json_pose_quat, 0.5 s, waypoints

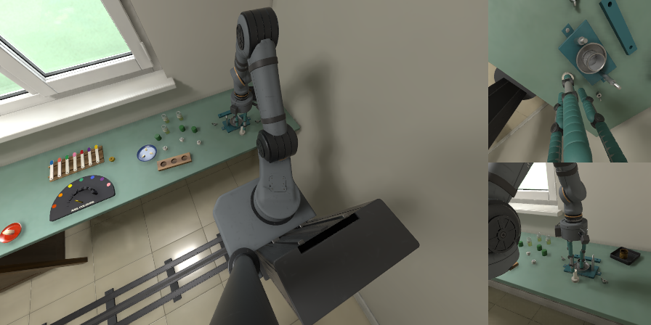R 524 -108 80, 0 0 -100, 100 0 0, 38. Base. Camera -5 141 800, 39 -19 -90, -44 -90 0
{"arm": {"position": [0.524, -0.108, 0.080], "rotation": [0.001, -0.708, -0.706, 0.000], "gripper": 0.038}, "base": [0.000, 0.000, 0.000]}

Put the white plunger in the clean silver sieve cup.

{"arm": {"position": [0.521, -0.109, 0.058], "rotation": [0.005, -0.708, -0.706, 0.002]}}
